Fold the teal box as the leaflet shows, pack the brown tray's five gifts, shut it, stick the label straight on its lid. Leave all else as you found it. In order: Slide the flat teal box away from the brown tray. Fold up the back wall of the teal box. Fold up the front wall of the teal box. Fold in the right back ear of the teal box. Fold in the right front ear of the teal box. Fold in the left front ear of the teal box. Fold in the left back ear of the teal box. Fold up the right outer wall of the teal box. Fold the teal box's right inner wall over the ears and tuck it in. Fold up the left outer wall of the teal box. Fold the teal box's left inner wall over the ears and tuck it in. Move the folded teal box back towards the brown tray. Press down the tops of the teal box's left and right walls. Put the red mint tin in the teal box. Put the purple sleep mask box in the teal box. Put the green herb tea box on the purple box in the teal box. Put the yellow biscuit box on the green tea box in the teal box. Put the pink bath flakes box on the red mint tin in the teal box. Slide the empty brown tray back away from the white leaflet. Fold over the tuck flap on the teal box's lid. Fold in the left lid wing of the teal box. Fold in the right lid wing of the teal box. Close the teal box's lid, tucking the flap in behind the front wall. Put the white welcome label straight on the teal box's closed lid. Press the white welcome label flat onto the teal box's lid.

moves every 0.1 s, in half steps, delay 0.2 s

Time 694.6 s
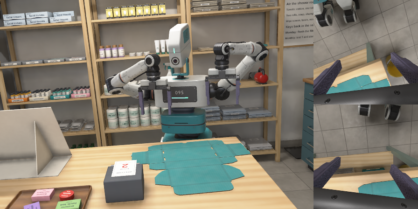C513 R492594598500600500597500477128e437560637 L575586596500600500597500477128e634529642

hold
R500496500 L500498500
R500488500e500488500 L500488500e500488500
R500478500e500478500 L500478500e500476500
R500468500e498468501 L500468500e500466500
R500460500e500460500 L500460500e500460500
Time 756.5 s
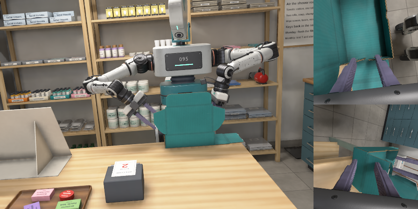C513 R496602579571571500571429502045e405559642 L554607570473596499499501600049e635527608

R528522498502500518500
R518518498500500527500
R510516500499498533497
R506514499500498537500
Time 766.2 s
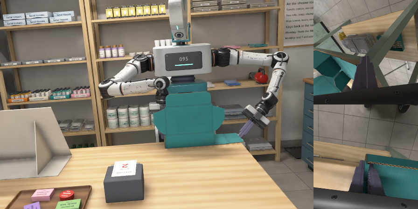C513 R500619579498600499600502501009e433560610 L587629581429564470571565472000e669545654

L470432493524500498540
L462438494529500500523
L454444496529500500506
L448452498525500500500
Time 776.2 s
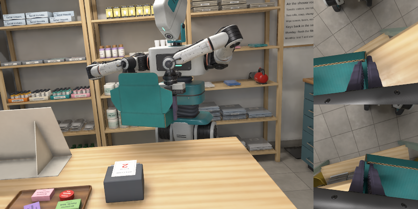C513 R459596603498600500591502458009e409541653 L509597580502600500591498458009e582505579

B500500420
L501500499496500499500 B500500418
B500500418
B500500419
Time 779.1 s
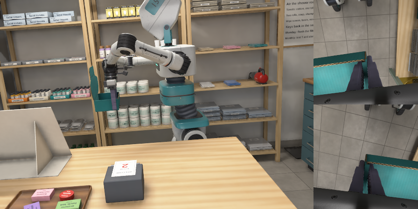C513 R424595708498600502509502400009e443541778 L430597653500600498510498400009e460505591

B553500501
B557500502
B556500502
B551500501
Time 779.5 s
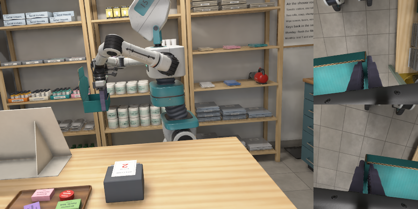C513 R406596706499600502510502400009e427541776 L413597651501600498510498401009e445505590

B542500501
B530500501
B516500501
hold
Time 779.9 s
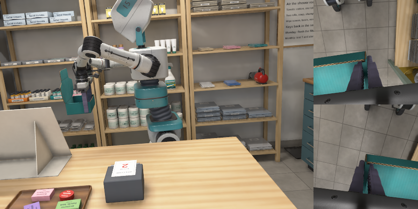C513 R381596703499600502510502401009e400541773 L388598648501600499510498401009e420505586

hold
hold
hold
hold
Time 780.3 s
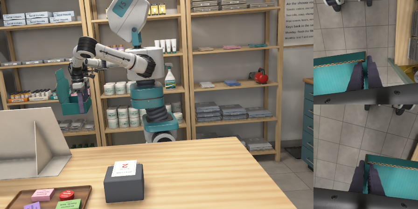C513 R379596703499600502510502401009e399541773 L386597648501600499511498401009e419505586

hold
hold
B500500501
R500500500 B500500506
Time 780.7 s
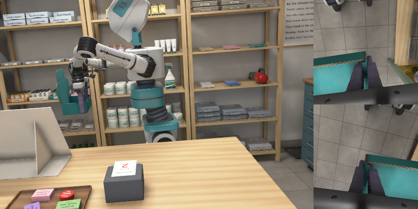C513 R379596703499600502510502401009e399541773 L386597648501600498511498401009e419505586

B500500512
B500500518
B500500524
B500500530
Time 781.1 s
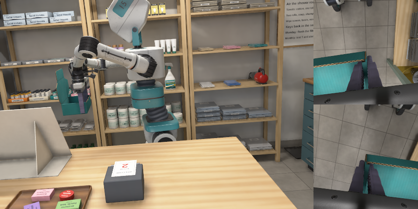C513 R379596699499600502514502401009e396541770 L387597645501600499514498401009e422505584

R500500498 L500500498 B500500536
L500500498496500502500 B500500541
B500500547
R500500500504500498500 B500500552
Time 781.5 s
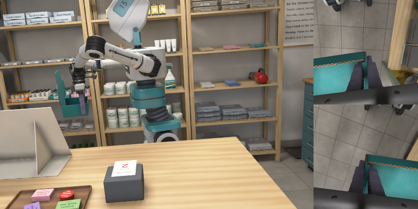C513 R377596689499600502523502403009e390541762 L391597635501600499523498403009e430505579

B500500556
B500500560
B500500565
B500500569
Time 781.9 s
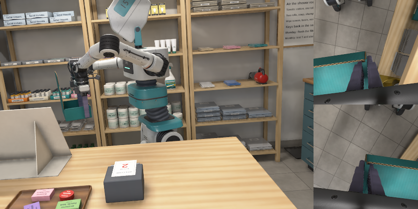C513 R378596667498600502541502409009e375541740 L401597617501600499541499409009e452505569

B500500572
R502500501 L502498501495500503500 B500500574
B500500577
B500500579
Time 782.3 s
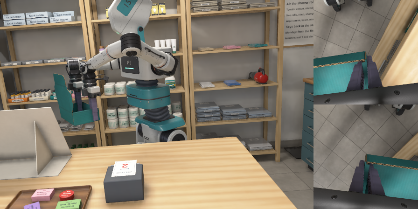C513 R383596643498600501561502421009e364541713 L417597600501600499561499421009e478505564

L498500499 B500500581
R500500500504500498500 B500500582
B500500582
B500500582
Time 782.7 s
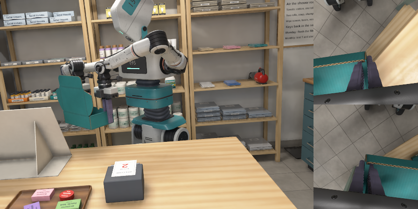C513 R396596618498600501579502438009e360541682 L440598585501600499579499439009e507505565

L500498500496502502500 B500500583
B500500582
B500500580
R500500503 B500500579
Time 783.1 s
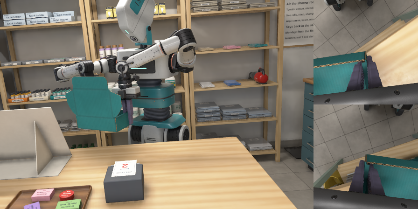C513 R412596599498600500591502458009e362541657 L463597576501600500591499458009e529505571

B500500577
B500500574
B500500571
B500500568
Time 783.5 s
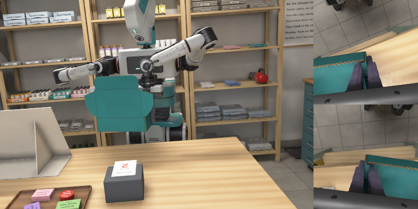C513 R437596581498600500599502484009e375541620 L492597573501600500599499484009e560505588

L499500498496500501500 B500500564
B500500560
R499500502502502499500 B500500556
B500500551
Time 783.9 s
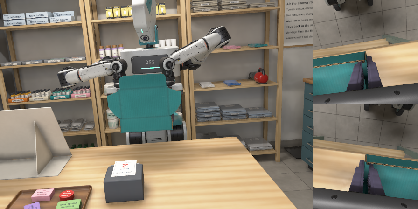C513 R456596574498600500600502502009e386541603 L511598576500600500600500502009e574505601

L500498500498500498500 B500500545
B500500540
L500500498500500496500 B500500535
R498500500 B500500529
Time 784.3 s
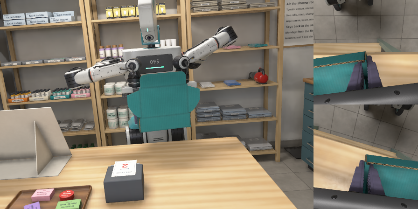C513 R474596570499600499598501518009e402541585 L528597581500600500598500518009e588505619

B500500523
R498500500500500502500 L500500500 B500500517
L498500500 B500500511
B500500505
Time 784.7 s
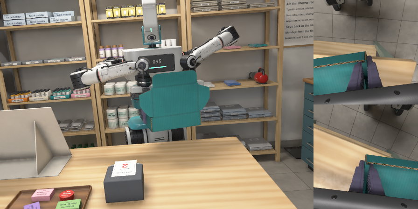C513 R481596569499600499597501525009e408541580 L534597584501600500597499525009e591505625

R498500500500502502500
hold
L500500500500500498500
hold
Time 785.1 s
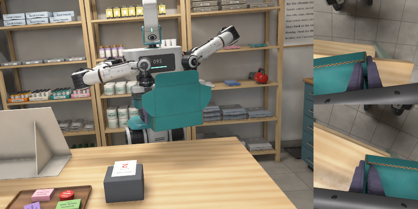C513 R483596569499600499597501526009e410541578 L536597584501600500597499526009e592505627

hold
R519512466502500502500 L519512466
R536524435 L538524433498500496500
R544532423500500504500 L544532421498500496500
R542532425 L544532423498500494500e483530476
R536540433498500504500 L538538431e477532473
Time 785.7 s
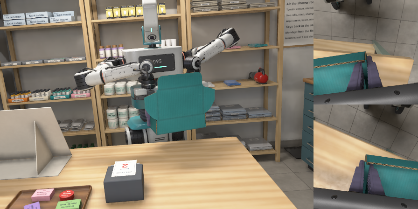C513 R487598562498600500597501526009e415542577 L539600577501600501597499526009e592509625

R529552443 L533552441e475538471
R521566458 L523566457e479540475
R513570476 L515570474e480538480
R504552490 L506552490
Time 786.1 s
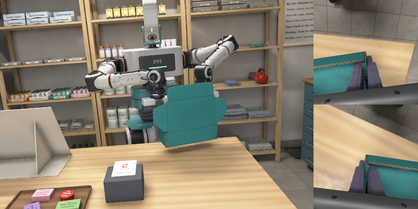C513 R495608547498600500597502526009e427545575 L548609562501600502597498526009e588518619

R500528498 L504528498
R498512502 L502512500
hold
R498502500500500506500
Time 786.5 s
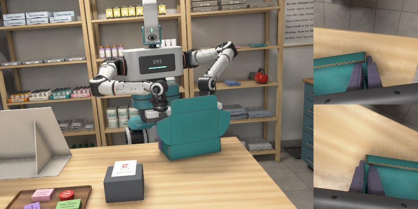C513 R497619544498600499597502526009e430551576 L550621559501600501597498526009e587525617

L502502500500498494500
hold
hold
R498502500500500504515 L502502498500500496514
R498502500500500504511 L502502498500500496511
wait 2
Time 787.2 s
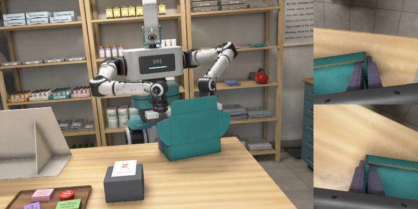C513 R496619544498600500597502526015e430551576 L550621559501600501597498526009e587525617

hold
hold
R500494500 L500494500
R500472500 L500470500
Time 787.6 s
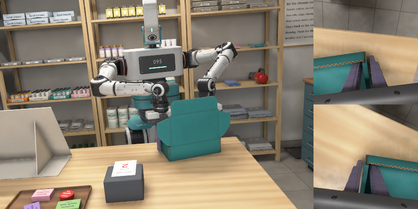C513 R496620544496600499596504526020e431550576 L550621559503600501596497526020e586525616

R502446502 L498444500502500498500
R500436504498500502500 L498434502
R500438500e506462496 L500436500500500498500e496464506
R498456482500500506500 L510450486502500494500e482472498
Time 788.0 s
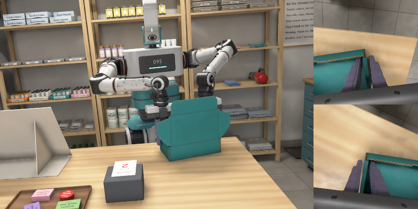C513 R496610544496600498596504526020e430546575 L550611559504600501596496526020e586520617

R497476464498500510500 L517470474504500490500
R499492460498500512500 L521488468502500490500
R501500464498500510500 L519498468502500490500
R501510476 L515508474
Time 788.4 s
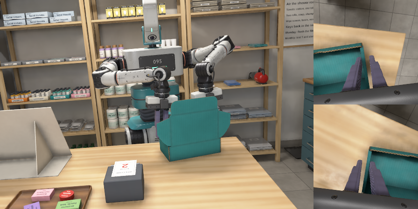C513 R496603539491600497596510526020e434541575 L552603555509600503596490526020e583516617

R500518484498500502500 L508518482500500496500
R502524492 L504524492
R502526496 L500526498
R500528496 L502526498
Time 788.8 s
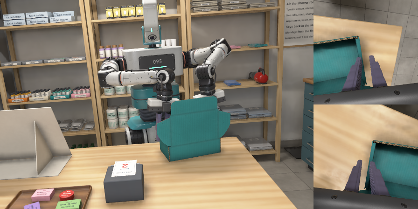C513 R496605535487599497596513526020e441541575 L555605550513599503596486526020e577520613

L502526498
hold
hold
R494492496500500502505 L504490498502502498500
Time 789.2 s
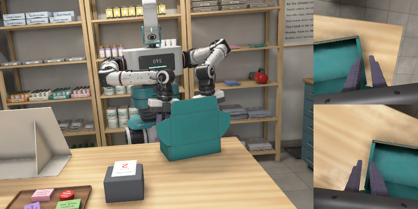C513 R497606535488599496596513526019e441541575 L554606550513599503596487526020e577521613

R486464492496498500517 L508458498502508498503e502470508
R458456485484498490500 L510440496498520496500
R428470480474498481529 L514444500496530494505
R411488474473500477500e354504519 L514460498496534494500
